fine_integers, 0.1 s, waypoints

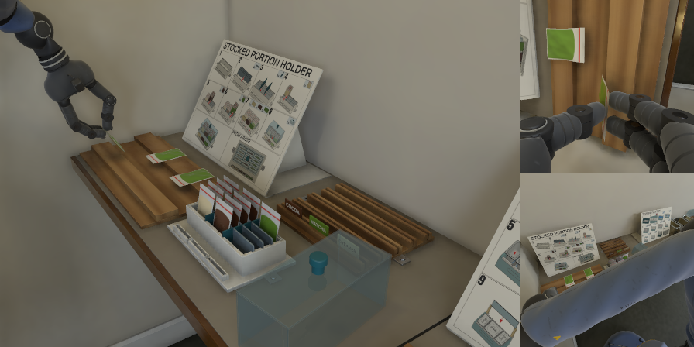R 577 324 99, 40 4 -91, -91 -5 -41, 0, tips 0 -13 175, 15 10 177, -15 8 177. Base. Camera 343 -853 518, 45 78 -44, 86 -50 -1
57721,32354,9899,-20361,19248,-3942,0,0,-1322,17536,1517,962,17674,-1517,848,17714,0,0,0

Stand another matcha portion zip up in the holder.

58541,28202,11005,-20303,19176,-4140,0,0,-883,17330,1517,793,17620,-1517,617,17597,5,-7,0
